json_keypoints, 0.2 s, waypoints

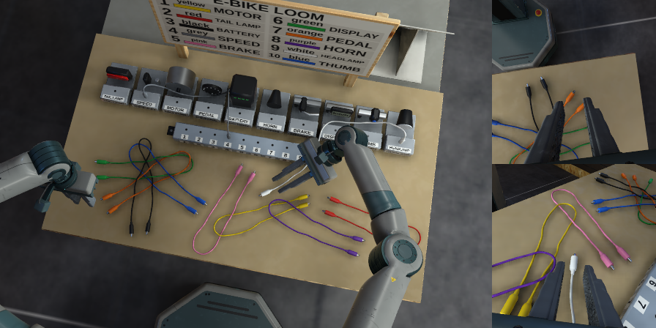R 617 -102 871, -47 63 -62, 80 60 0, 28. L 448 399 1031, -18 -1 -98, 0 100 -1, 29. Base. Camera 340 -67 2308, 22 5 -98, 19 -98 -1
{"right": {"points": [674.0, -177.9, 944.4, 598.3, -116.5, 870.4, 636.7, -87.7, 870.6]}, "left": {"points": [468.9, 399.5, 1149.5, 447.5, 422.8, 1031.2, 447.6, 374.3, 1031.6]}, "base": [0.0, 0.0, 0.000]}

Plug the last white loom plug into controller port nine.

{"right": {"points": [655.8, -151.3, 920.9, 579.3, -90.1, 847.6, 617.7, -61.3, 847.3]}, "left": {"points": [468.6, 399.6, 1149.6, 447.3, 422.9, 1031.3, 447.4, 374.4, 1031.7]}, "base": [-0.1, 0.0, 0.000]}
